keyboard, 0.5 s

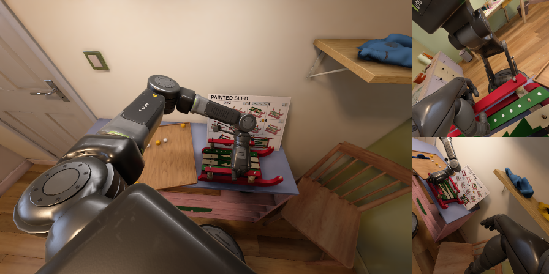R 599 248 90, 0 100 0, -35 0 94, 96, tips 15 -12 123, 21 106 124, 4 106 125, -13 107 122, -28 104 102. L 115 547 279, -1 100 0, 10 0 100, 23, tips 16 -21 106, 17 -73 108, 6 -44 73, -10 -41 64, -22 -40 57. Base. Head 34 49. Camera 657, 0 75 66, 100 0 0

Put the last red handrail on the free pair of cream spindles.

L> z73 thumb 1 32 16 index 6 -32 16 middle 0 -58 51 ring 0 0 1
